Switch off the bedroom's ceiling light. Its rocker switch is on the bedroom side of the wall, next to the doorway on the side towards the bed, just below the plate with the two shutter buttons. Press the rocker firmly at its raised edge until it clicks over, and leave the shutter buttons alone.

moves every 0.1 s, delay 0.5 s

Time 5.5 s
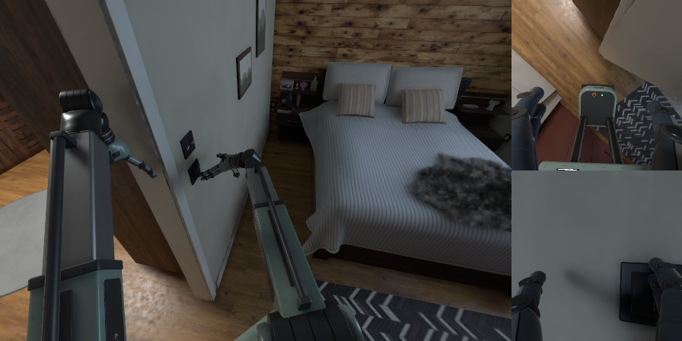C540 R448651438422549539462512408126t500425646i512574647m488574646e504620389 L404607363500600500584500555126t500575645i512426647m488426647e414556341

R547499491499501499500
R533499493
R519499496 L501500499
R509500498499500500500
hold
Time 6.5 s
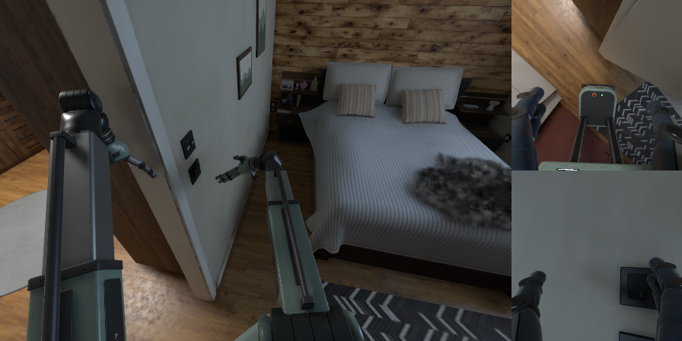C541 R470654431423549541459512409126t500425646i512574647m488574647e521623380 L403610361500600500584500554126t500575645i512426647m488426647e414559339

hold
L502500500
hold
hold
hold
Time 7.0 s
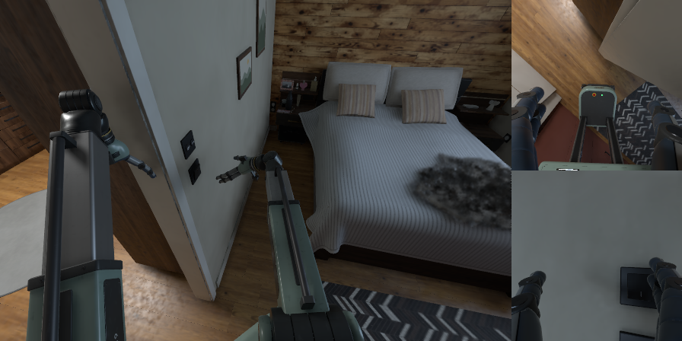C541 R470654430423550540459511409126t500425646i512574647m488574647e521623380 L403610361500600500584500554126t500575645i512426647m488426647e414559339

hold
hold
hold
hold
hold
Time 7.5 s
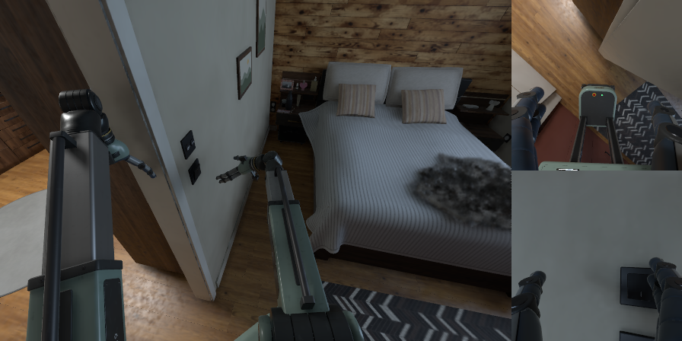C541 R470654430423550540459511409126t500425646i512574647m488574647e521623380 L403610361500600500584500554126t500575645i512426647m488426647e414559339

done
